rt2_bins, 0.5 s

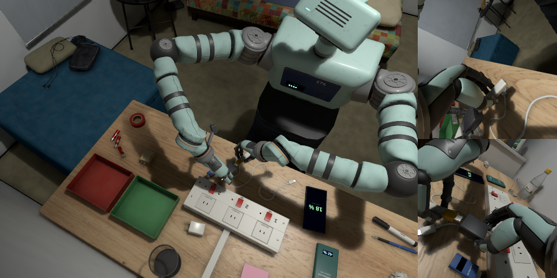R 522 -137 62, -22 13 -97, 43 90 2, 30, tips 13 18 104, 20 61 105, 5 60 105. L 435 -104 56, 18 -11 -98, 37 93 -4, 13, tips 13 -27 105, 20 -53 106, 5 -52 106. Camera 856 -23 881, -45 -23 -86, -46 89 0

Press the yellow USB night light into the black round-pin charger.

0 128 128 128 128 128 128 207 128 128 128 128 128 128 128 128 128 131 127 127 128 126 131 253 128 128 128 128 128 128 128 128 128
